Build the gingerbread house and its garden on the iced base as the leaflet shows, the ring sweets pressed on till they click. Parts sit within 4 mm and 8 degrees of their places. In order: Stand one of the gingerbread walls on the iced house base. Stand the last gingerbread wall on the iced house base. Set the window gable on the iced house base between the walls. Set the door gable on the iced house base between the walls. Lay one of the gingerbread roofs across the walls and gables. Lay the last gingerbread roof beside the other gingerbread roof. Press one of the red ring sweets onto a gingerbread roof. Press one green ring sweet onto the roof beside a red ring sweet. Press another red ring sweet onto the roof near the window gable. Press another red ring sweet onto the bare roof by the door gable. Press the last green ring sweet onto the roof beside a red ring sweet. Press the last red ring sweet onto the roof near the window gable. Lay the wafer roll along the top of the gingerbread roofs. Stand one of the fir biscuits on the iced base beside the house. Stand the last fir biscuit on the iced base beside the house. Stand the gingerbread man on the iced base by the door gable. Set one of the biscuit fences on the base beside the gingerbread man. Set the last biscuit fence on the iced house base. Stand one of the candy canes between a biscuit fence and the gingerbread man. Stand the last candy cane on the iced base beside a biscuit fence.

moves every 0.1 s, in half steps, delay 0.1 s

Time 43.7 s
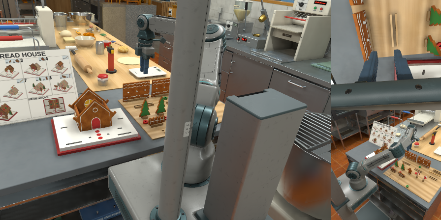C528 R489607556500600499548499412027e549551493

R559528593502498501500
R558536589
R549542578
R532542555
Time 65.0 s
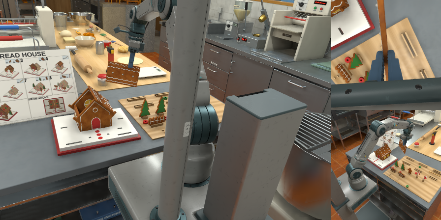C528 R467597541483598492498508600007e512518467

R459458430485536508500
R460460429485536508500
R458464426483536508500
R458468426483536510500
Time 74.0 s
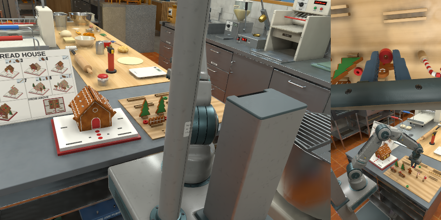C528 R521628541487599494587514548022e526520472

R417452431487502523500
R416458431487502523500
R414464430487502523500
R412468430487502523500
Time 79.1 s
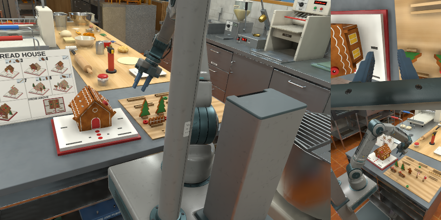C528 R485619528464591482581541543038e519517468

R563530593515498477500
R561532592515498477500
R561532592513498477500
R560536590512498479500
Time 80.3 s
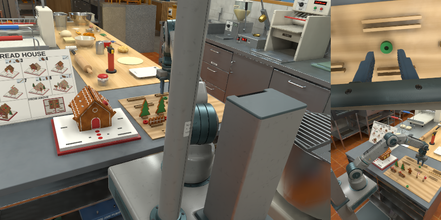C528 R515641571500600499587500550038e516546491

hold
R499520502
R501536502
R501540502
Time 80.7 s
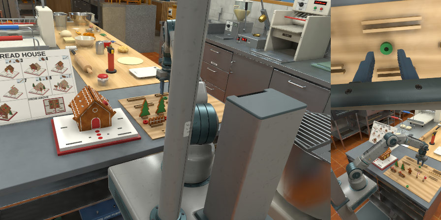C528 R515643571500600500587500550038e516548492

R500530500
R500516500
R500506500
hold
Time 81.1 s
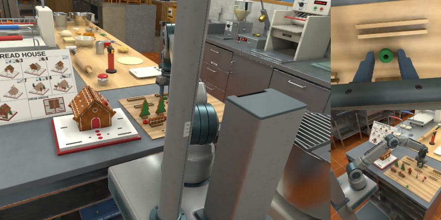C528 R515649572500600500587500550038e516550493

R501500498500500500478
hold
hold
hold
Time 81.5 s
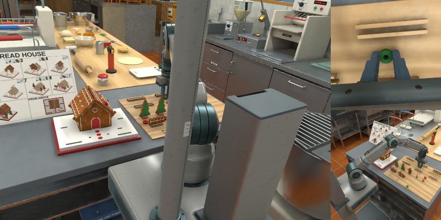C528 R515649571500600500587500550022e516550493

R500496500
R497474497
R491450489499500502500
R470434465495500509500
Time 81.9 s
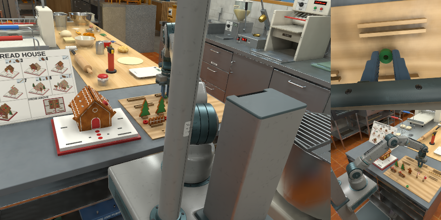C528 R514644571500600500587501550021e516546491

R448430442491502518500
R434434425487502523500
R428444417487502525500
R426450415485502525500
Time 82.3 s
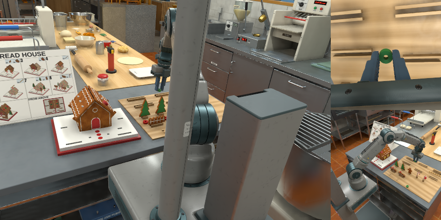C528 R501630557485599493586517548021e518532482

R425454412485502525500
R425456412485502525500
R423458410486502527500
R423462410484502527500
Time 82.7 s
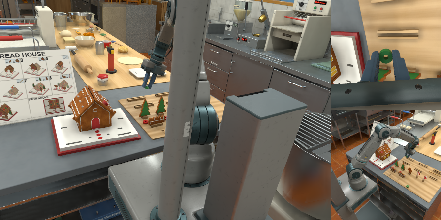C528 R485621538467593484582537544021e519522473

R423464412485502525500
R421466411485502525500
R419468411484502527500
R420474409484502527500
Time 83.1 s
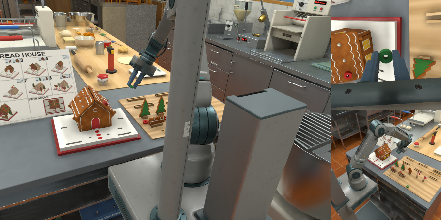C528 R469614520451583476574555538021e520515465

R420480413487502525500
R423492418488502521500
R431506427489500518500
R449520451493500510500
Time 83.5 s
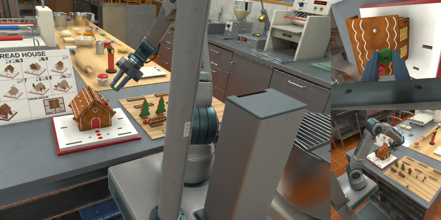C528 R452612503438572469565569532021e520512461

R470524475
R486516490
hold
hold
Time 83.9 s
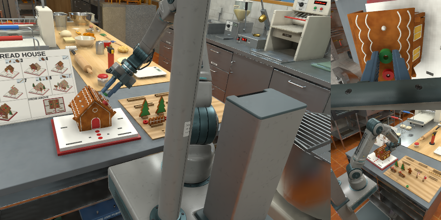C528 R448615499437571469564571531021e519513463

hold
R501502498
R499504496
R498504491
R497504489e493498496
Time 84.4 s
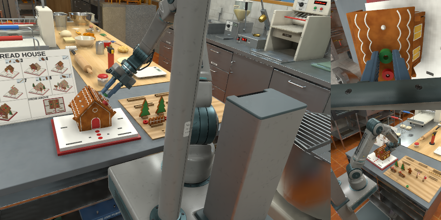C528 R448616498437571469564571531021e519513463

R496506491e493498496
R496508493
R495508496
R493508496
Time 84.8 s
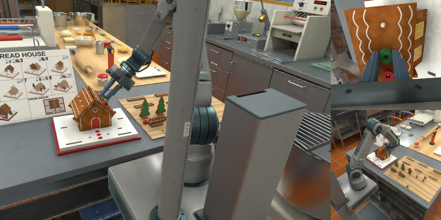C528 R447617497437571469564570531021e517513463

R491508495
R493508496
R494506498
hold
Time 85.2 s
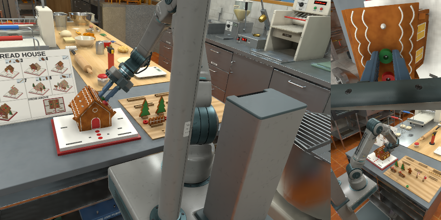C528 R446619496437571469564571531022e517514463

hold
R500500500
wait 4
R498500499500500500510
hold
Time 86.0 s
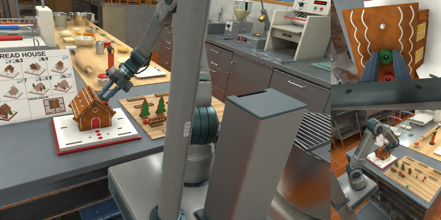C528 R446619496437571469564571531022e517514463

hold
hold
R505494504
R516482509
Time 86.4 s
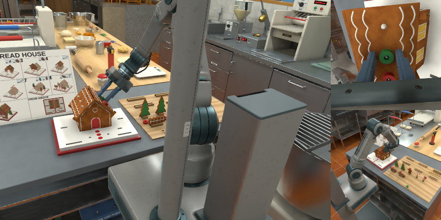C528 R446619496437571469564571531032e517514463

R536472520502500499500
R563470536504500495500
R583480550507500490500
R595492560509498484500
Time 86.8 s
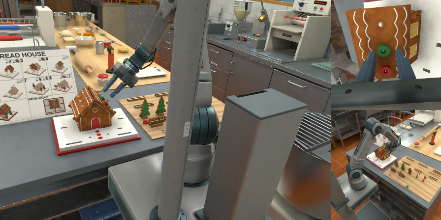C528 R455614502439573470566568532032e521511460

R601504564510498480506
R600510565510498480500
R600514565512498480500
R600516565512498480500
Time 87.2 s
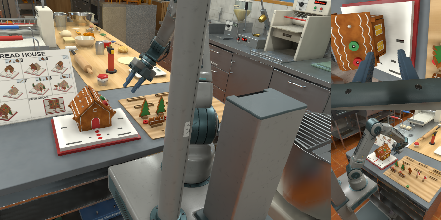C528 R476614515449583475574556538038e524512462

R601518563512498479500
R600520565510498478500
R600520565510498480500
R600522565512498480500
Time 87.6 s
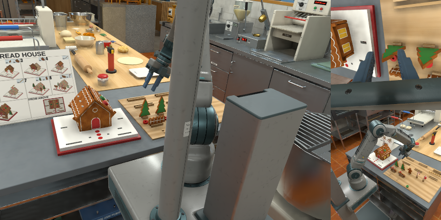C528 R498618529463591481580542543038e527516467

R601524563512500480500
R601526563512500479500
R598528565512498479500
R598528565512498480500
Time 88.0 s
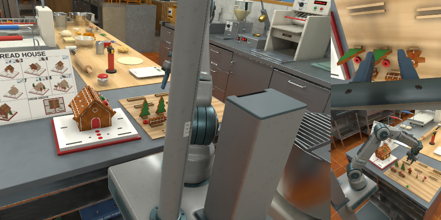C528 R519623542477597489585526546038e530522474

R599530563510498480500
R597534562510498478500
R593540561512498480500
R589546560511498482500
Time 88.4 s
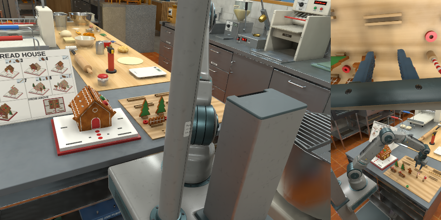C528 R540630555491600495587510549038e533531482

R576548548508500486500
R545546531505500491500
R521534514
R507516506502500499500
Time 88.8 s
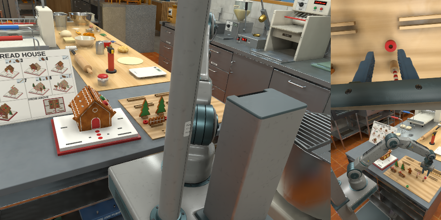C528 R553640564500600499587501550038e536540488

hold
hold
hold
hold
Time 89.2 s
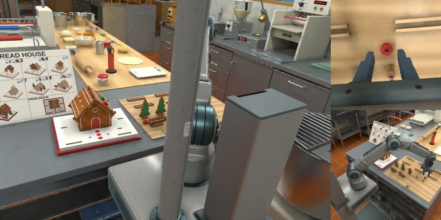C528 R554641564500600500587500550038e536540488

R502518499
R504536499
R504542499
R502532501
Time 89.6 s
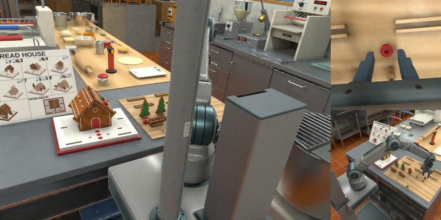C528 R554645564500600500587500550038e537543490

R500516500
hold
hold
R498500499500500500478
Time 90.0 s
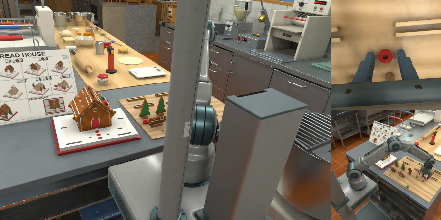C528 R554649564500600500587500550038e537544491

hold
R500500500
hold
R501496498
R497476497
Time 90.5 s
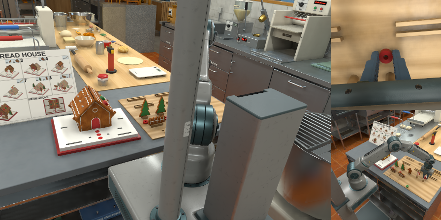C528 R554649564500600500587500550022e537544490

R487454494499500502500
R458440480496500507500
R427438463492500512500
R407442455491502516500
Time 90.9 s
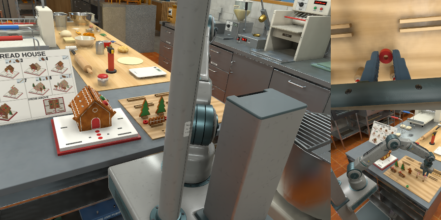C528 R549639561497600499587504550022e535535485

R399450451488502520500
R398458449488502521500
R398462449488502521500
R396462448488502520500
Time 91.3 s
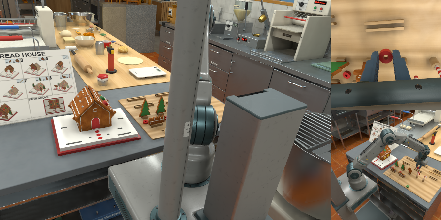C528 R528629551483598492586519547022e531527479

R396464448488500520500
R394468448490500522500e478474475
R394470448490502522500
R394470449488502521500
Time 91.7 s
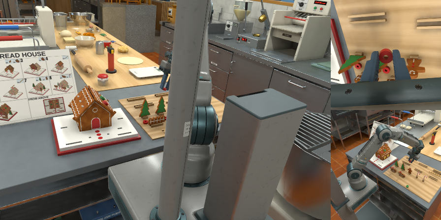C528 R505622540469594485582535545022e526521473

R394470449488502521500
R396472448488502521500
R396474448488502520500
R394476448488500520500
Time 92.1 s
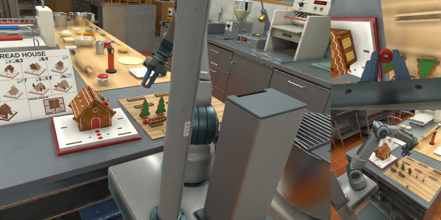C528 R483616530455586478577550540022e523518469

R392478447488500520500
R394482448490502522500
R394488448490502520500
R399498451491502518500
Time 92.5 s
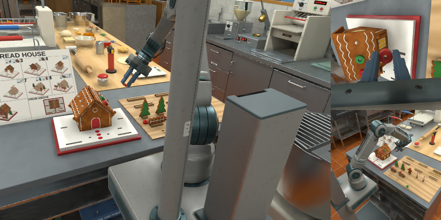C528 R460612519443577472569564535022e519517467

R410510456492500514500
R436520468
R464524482
R485516494
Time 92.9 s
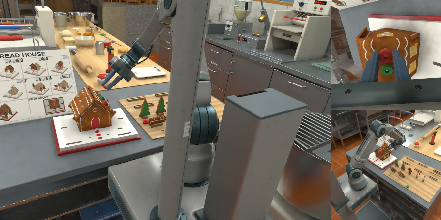C528 R444614511437571468563570532022e515519469

hold
hold
hold
hold
hold
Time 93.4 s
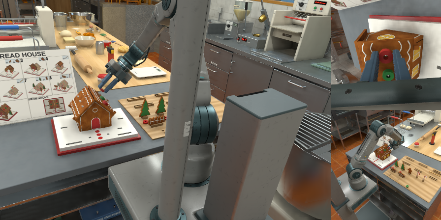C528 R443616510437571469563570532023e515519469

R501500496
R500504494
R498506491500500500504
R499506489
R496506491
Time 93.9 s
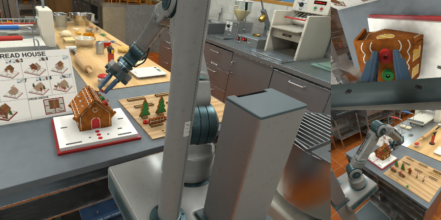C528 R443616509437571469563570532023e515519469

R496508493
R493508496
R492508498
R493508496
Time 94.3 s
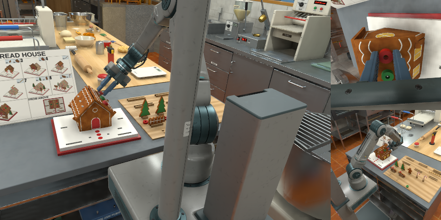C528 R441618508437571469563570532023e515519470

R493508496
hold
R497504497
hold
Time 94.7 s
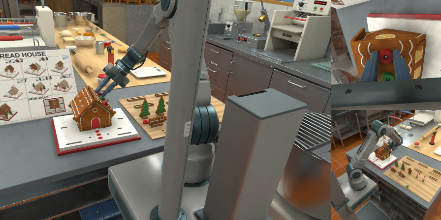C528 R441619507437571469563571532023e514520470

hold
R500500500
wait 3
R498500499500500500510
R498500499500500500509
hold
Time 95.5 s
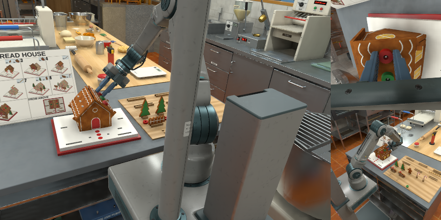C528 R441619507437571469563571532033e514520470

hold
R504496501
R511486505
R526476509501502498500
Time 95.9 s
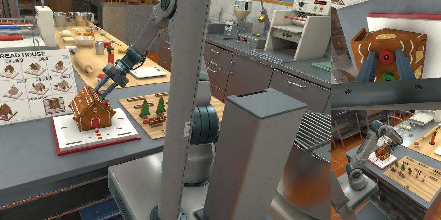C528 R441618507437571469563571532032e515519469

R553468513508502494500
R577468513514502487500
R598480513520502481500
R606494513523502477506
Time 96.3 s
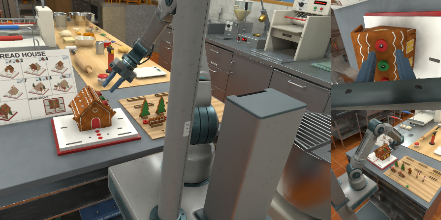C528 R453612510441577475568564535032e519512461

R611508512525502478500
R611514510525500476500
R613520511525502476500
R611526510523502475500
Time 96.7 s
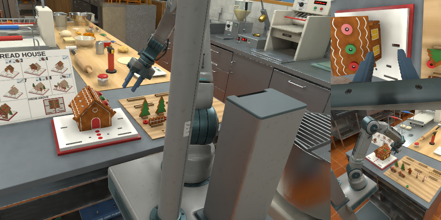C528 R477614512455589490578545545038e524506451

R609534510523502475500
R606540509525502476500
R601548510525502476500
R593560509523502475500
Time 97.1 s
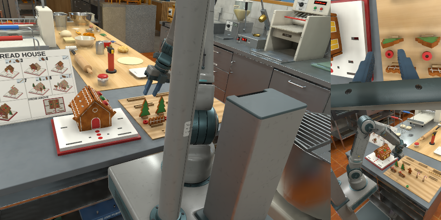C528 R499621514470595508584523549038e527504447

R576574509523502477500
R555576505520502481500
R531562502514502487500
R512544501506502493500
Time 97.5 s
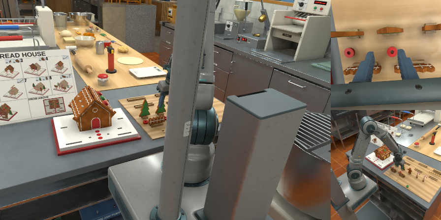C528 R514636515484596522587502550038e528507454

R502522501
R500506500
hold
R500500500
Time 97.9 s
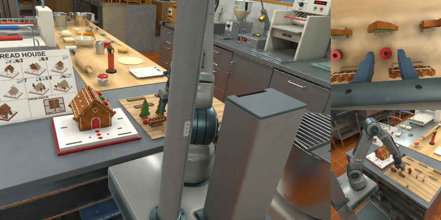C528 R515640515486596524587500550038e528508456

R500506500
R498524501
R498538501
R498538501
